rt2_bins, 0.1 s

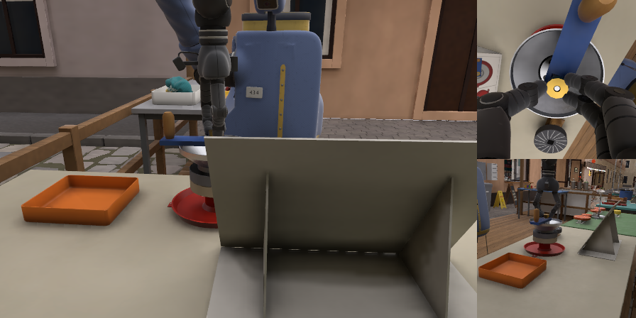R 751 -54 997, 0 1 -100, -93 -37 0, 23, tips 0 -25 176, 15 21 177, -15 21 177. Base. Camera 1488 135 1185, -93 -17 -32, -18 98 0

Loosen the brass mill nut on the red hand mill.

0 128 128 129 126 126 168 241 128 128 128 128 128 128 128 128 128 128 128 128
